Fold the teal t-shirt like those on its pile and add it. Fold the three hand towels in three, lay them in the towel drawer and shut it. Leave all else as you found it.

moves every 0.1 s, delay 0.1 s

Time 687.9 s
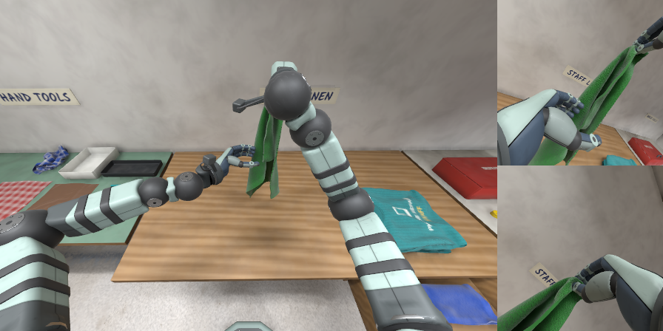C542 R519537363509571570510429570000t512539602i515551606m502548605r489543602e560581306 L504579347599509514514500401053t512493605i518428605m503428605r489427602e397577286 E500542

L502485501501500493500
L503482503501500492500e505505504
L503482503501500492500e505507504
L503482502501500492500e505505504
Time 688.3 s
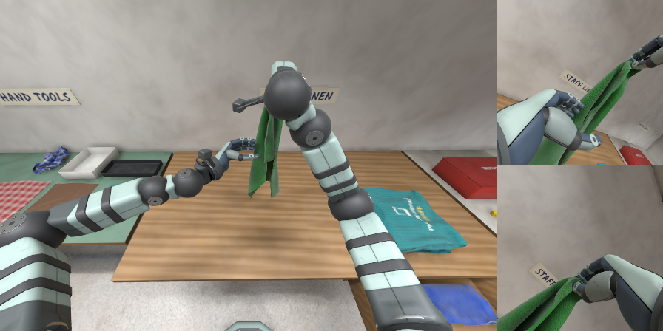C542 R519537363509571570510429570000t512539602i515551606m502548605r489543602e560581306 L505572348599499514514500401053t512493605i518428605m503428605r489427602e398578286 E500542

L503482502501500492500
L503482502501500492500
L503482502502500492500
L505485502501500494500
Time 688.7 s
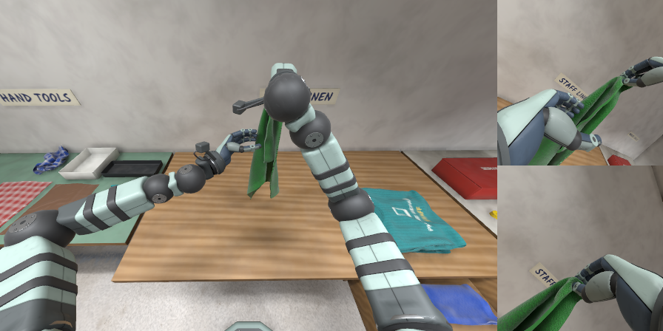C542 R519538363509571570510429570000t512539602i515551606m502548605r489543602e560582306 L505565350598487514514500401053t512493605i518428605m503428605r489427602e399580288 E500542

L506489501501500496500
L506490501
L506491501500500498500
L506491501500500498500
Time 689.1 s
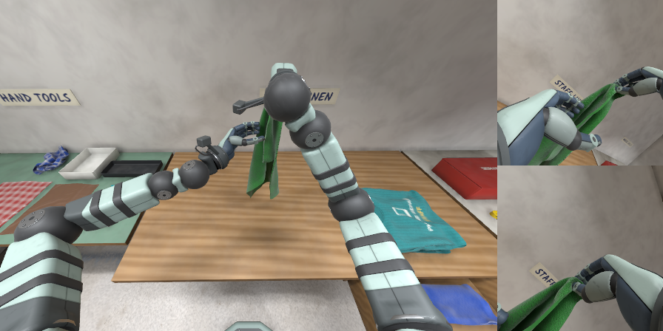C542 R519538363509571570510429570000t512539602i515551606m502548605r489543602e560582306 L507560351597482514514500401053t512493605i518428605m503428605r489427602e402580290 E500542

L506492501500500498500
L504494500
hold
hold
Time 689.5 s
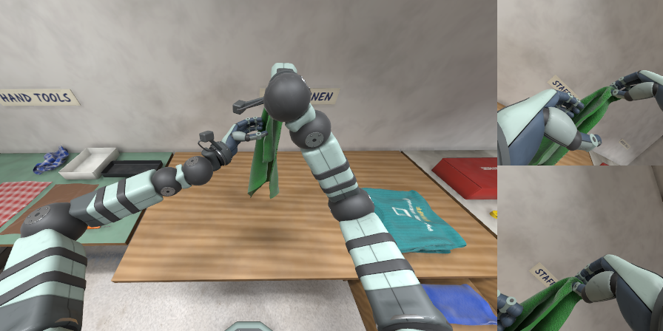C542 R519538363509571570510429570000t512539602i515551606m502548605r489543602e560582306 L509557352597479514514500401053t512493605i518428605m503428605r489427602e404579291 E500542

hold
hold
hold
hold
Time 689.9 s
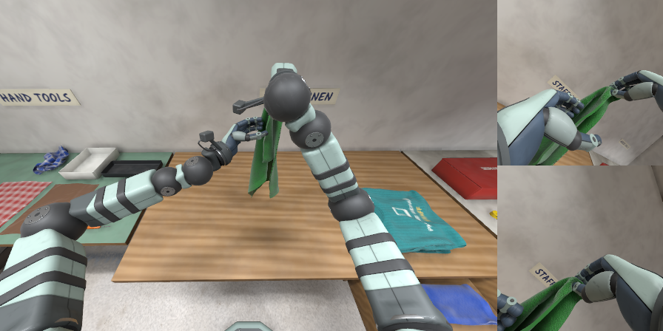C542 R519538363509571570510429570000t512539602i515551606m502548605r489543602e560582306 L509557352597479514514500401053t512493605i518428605m503428605r489427602e404579291 E500542

hold
hold
hold
hold
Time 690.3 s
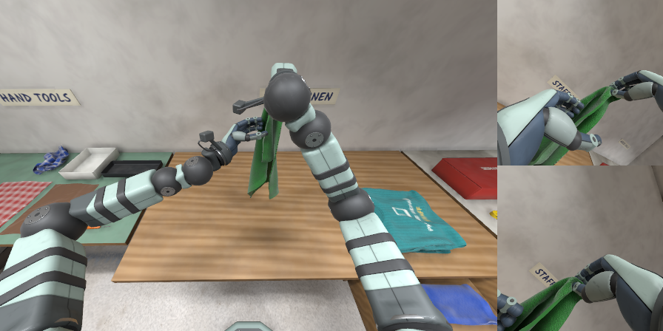C542 R519538363509571570510429570000t512539602i515551606m502548605r489543602e560582306 L509557352597479514514500401053t512493605i518428605m503428605r489427602e404579291 E500542

hold
hold
hold
hold
